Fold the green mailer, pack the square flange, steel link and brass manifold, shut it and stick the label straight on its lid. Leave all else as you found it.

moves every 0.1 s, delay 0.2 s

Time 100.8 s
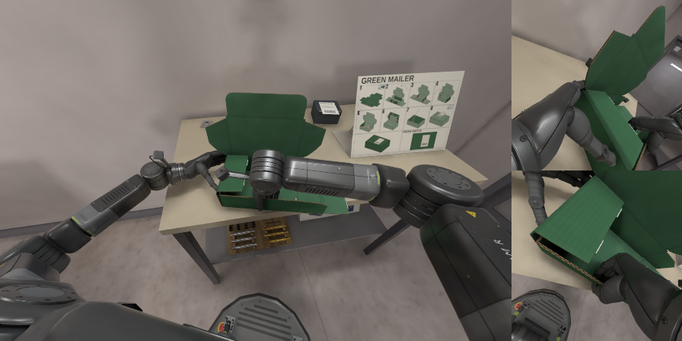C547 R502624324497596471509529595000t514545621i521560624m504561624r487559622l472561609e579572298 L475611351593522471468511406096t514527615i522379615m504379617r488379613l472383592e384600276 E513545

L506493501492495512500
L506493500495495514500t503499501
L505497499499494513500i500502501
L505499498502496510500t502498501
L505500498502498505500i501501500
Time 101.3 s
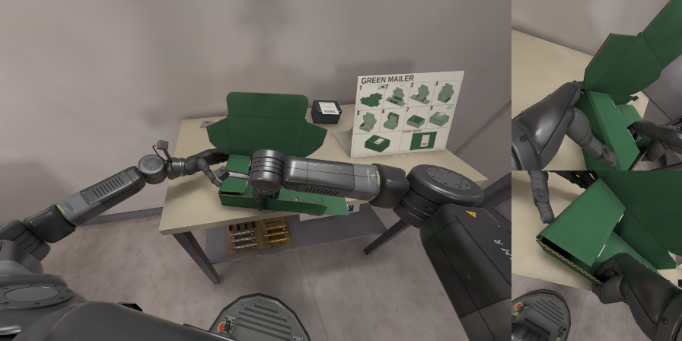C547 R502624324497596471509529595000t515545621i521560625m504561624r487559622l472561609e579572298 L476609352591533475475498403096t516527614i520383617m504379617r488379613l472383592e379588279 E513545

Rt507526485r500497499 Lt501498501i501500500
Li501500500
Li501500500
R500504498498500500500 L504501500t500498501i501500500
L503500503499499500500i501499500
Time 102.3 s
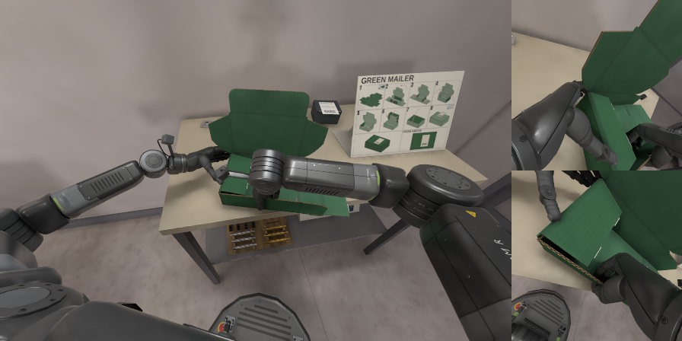C547 R502624325497596471510529595000t515546621i521560625m504561624r487559621l472561609e579572298 L477609354590539478478496403096t517527615i521380616m504379617r488379613l472383592e378584282 E513545

Lt497497501
Rt507527484r500498500
Lt497497501
Lt497496502i502500500
Rt504514493i500494498m500498500r500499500 Lt496497502
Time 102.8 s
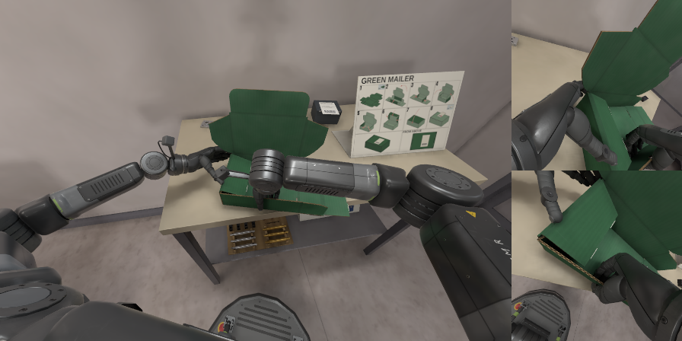C547 R502624325497596471510529595000t515546621i521560625m504561624r487559622l472561609e579572298 L477609354590538480479496402096t517527614i521381615m504379617r488379613l472383592e378583282 E513545

R500503498t500499500i500499500m500499500r500499500
R500501498i500501500m500501500r500501500l500501500
R500500497t500499500i500502500m500502500r500502500l500502500 Lt495496502
R502493497503500501500t500500499i500503500m500503500r500503500l500503500
R507482497509501502500t500499499i500504500m500503500r500503500l500504500 Lt494495502i500501501
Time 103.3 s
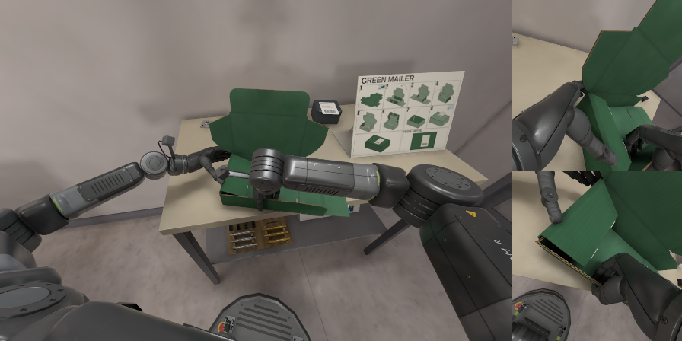C547 R502624324497596471510529595004t515543622i521561624m504562624r487560622l472561609e579571298 L477609354590538480480496402096t517527614i522380615m504379617r488379613l472383592e378583281 E513545

R511470499513502503500t500486501i500510500m500509500r500509500l500509500e514483498
R511460498515503505500t501474502i500515501m500514501r500509500l500514500
R504459503514503507500t502473502i500510501r501510500 Lt500499500
R494464512510503510500t502479501i500503501m500505501r501507500 Lt503502499i499501500
R483476523507504512500t501488500i500499500m500499500l500502500 Lt504503499
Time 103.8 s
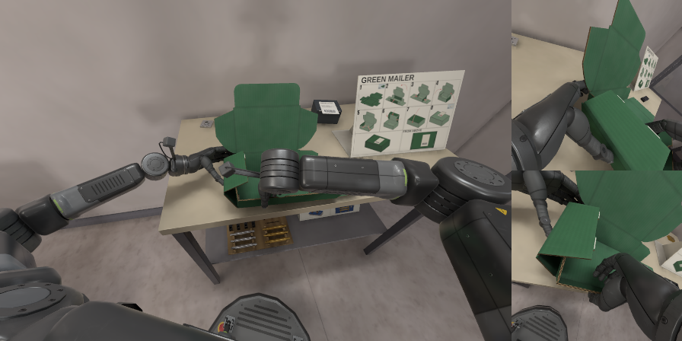C547 R505611325491599490512511599037t515523623i521575625m504575625r487570622l472575609e585566296 L478609354590539481480497402096t511523616i522380615m504379617r488379613l472383592e378583281 E513545

R475491532506504512500
R472502535506504511500t501501500
R473507534506504510500t502505500e480511505 Lt502501500
R479510526505504508500t503508500 Li501504503
R489514513t505511501
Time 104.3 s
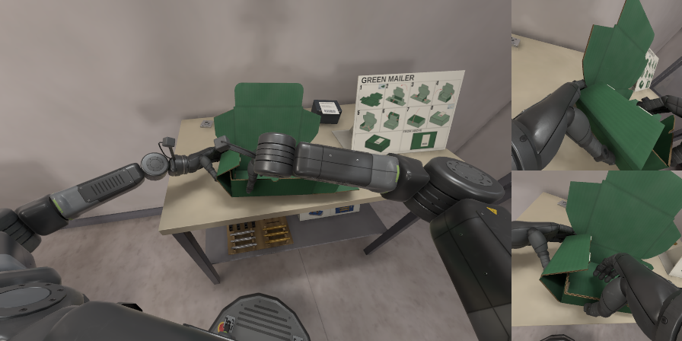C547 R493604339472596503517502599056t512504624i521575625m504575625r488576622l472578609e582567297 L477609355590539482481498402096t513526615i520377613m504379617r488379613l472383592e378583281 E513545

R497518505502501502500t510516501 Lt507500499i501510506
R499520502t513520501 Lt511500500i501513508m500503501
R499518502t515524500 Lt513502499i500514508m500505501
R499509501t516527499 Lt514503499i499515508m500506502
Rt510516501i500495499m500498500r500496500l500496500 Lt516503499i499515508m500506502
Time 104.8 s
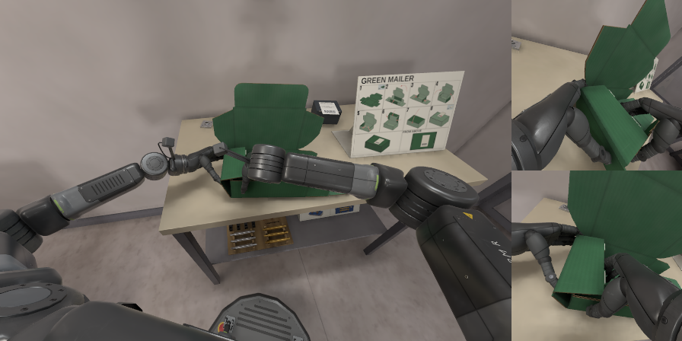C547 R489613344467594505518501598058t507502623i521575625m504575625r488576622l472578609e578573298 L477609356590539483481500402096t507524615i522374612m504376615r488379613l472383592e378584281 E513545

Rt508526499i500488498m501494499r500494500l500494500 Lt518502499i498516508m500507502
Rt508538495i500482496m501492498 Lt519502499i498516508m499507502
Ri500487497 Lt519501499i498517507m499507502
Rt510538494i500490498m500494499r500497500l500496500
Rt511529496i500497500m500497500 Lt515500500i499518508m499507503
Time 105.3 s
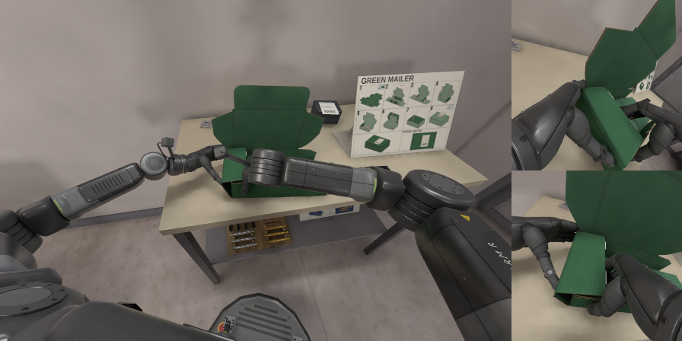C547 R489614344466594505518501598042t506508623i520562623m505569623r488570622l472573609e578574297 L476609356590539483482501402096t513527614i522377614m505378616r488379613l472383592e378584281 E513545

Rt510519499i501502501m500501501 Lm499507503
Rt510513500i501506502m500504501 Lt504497502i499507504m499503501r500505503l500504504
R499499502502500500500t510511500i501506501m500504501 L508502491t501493503i500505502
R499500498505497504500t510508501i501510502m500507501r500505500l500505501 L507504495498503499500t500492503r500502501
R500501494507493508500t509500501i501518502m499515501r500516500l500514501 L505505498500505496500i501506503
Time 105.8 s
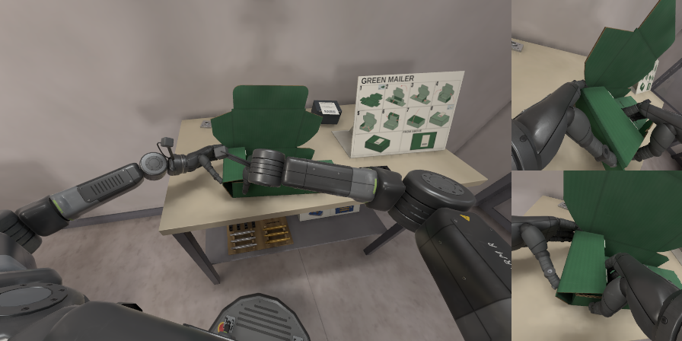C547 R489614344466594505519501598041t505509623i520563624m505568624r488568622l472569609e579575297 L476609356591539484482500402096t514528614i520377613m504378616r488381614l472385594e378584281 E513545

R501502490508490510500t509495501i500523501m500518501r500515501l499520499 L503506501502505495500t502492504i501507504e510522499
R503503488509491509500t507495501i500519500m500515501r500516500l501514498 L501505504503505494500e511522499
R503501490512497508500t506497501i500513499m500508500r500510499 L499505505504504494500i500505503
R504498494514503507500t504499501i500505500 L498505505504504494500t501498501l500501501
R504496496515507507500t503501500i500499500e505520490 L499502503t501500500
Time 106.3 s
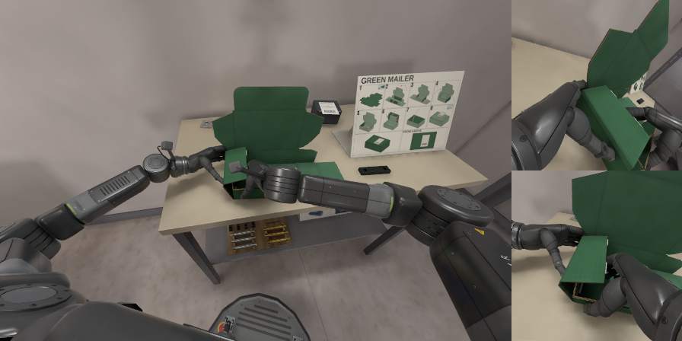C547 R489615341452587513508490599072t514502624i521590625m504589626r488587622l472589609e587580292 L476612358592533478475505403096t514520618i521380615m504381617r488382615l472387596e381592281 E513545

R504496496516508507500e502521490 L500500501t501502499
R504497496516508507500t501503500 Li501502501m500501501l500501501
R505497497515508506500t501505500 Lt500502499m500500501
R504497496516508503500 Lt500502499i501501501
R503496495517509500500t500506501 Lt500502499
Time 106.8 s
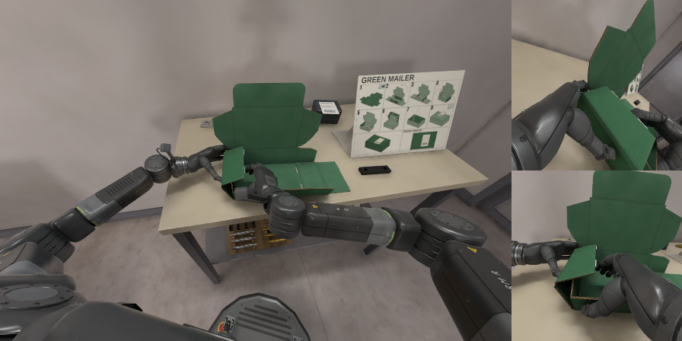C547 R490613340446573541522466591076t516499624i521591625m504590625r488591621l473590609e590591286 L476612359593530477473509404096t515521617i521380615m504381617r488382615l472388597e385597281 E513545

R502496494517510499500t500506501e486517495 Lt500502499r500499500
R502496494517510499500t500506501e485515497
R502497495517510499500t500507500e485515497
R502498495516509499500e485514497 Lt501501500r500501500
R502498497510506499500
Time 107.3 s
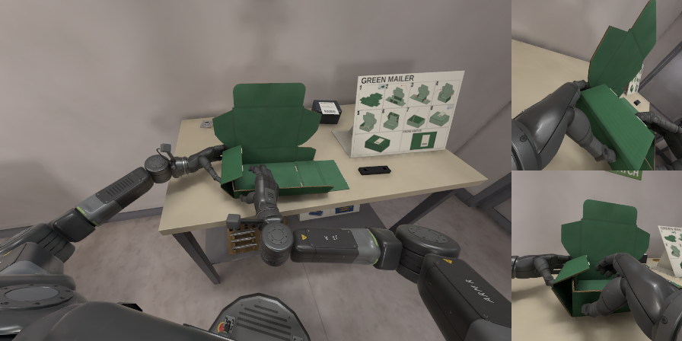C547 R492611338454557568535441573074t515502624i521591625m504590625r488591621l473590609e585601282 L476612359593530477473509404096t514523616i521378614m504381618r488381615l472389597e385597281 E513545

R501498499504503500500t501505501
R501499501 Lr500499500
hold
hold
Lr500501500
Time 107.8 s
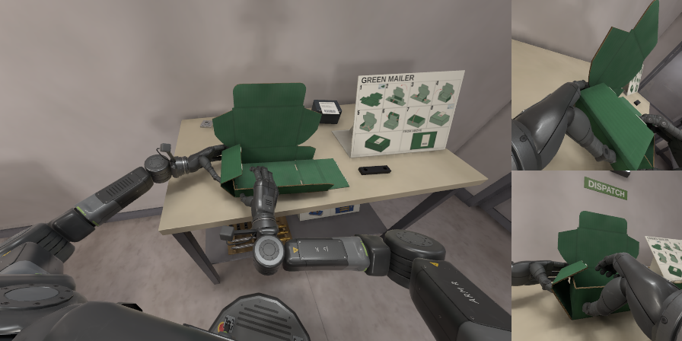C547 R492610337459549577540433563072t515504625i521591625m504590625r488591621l473590609e581605281 L476612359593530477473509404096t515524616i521378614m504380617r488382615l472389597e385597281 E513545

L503500498501500499500
R501500503500500500500t501504500 L504501498502499498500
R500501504500500501500 L505501499501497497500r500499500
R500501504500500501500 L506500498500497498500
R500500503 L507499498499496498500
Rt503503500 L508499497498496498500r500501500
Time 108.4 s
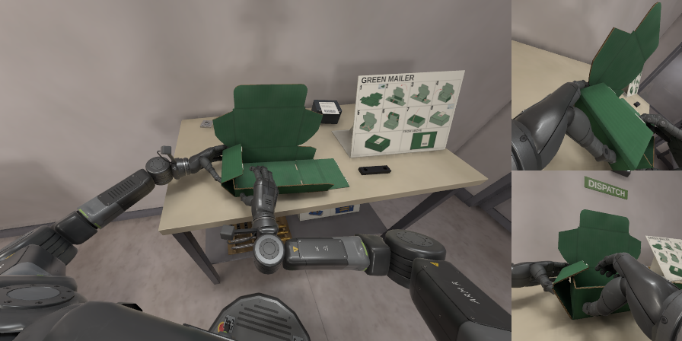C547 R492611338458548577540433563072t514504624i521591625m504590625r488591621l473590609e581605281 L476613360594528479476511404096t515524616i521378614m504380617r488382615l472389597e386599280 E513545

L508499497498496498500
L507499496499496498500
Rt504503501 L507499496500495498500
Ri501499500 L508500496500495498500
Rt505503501 L507500497500496499500
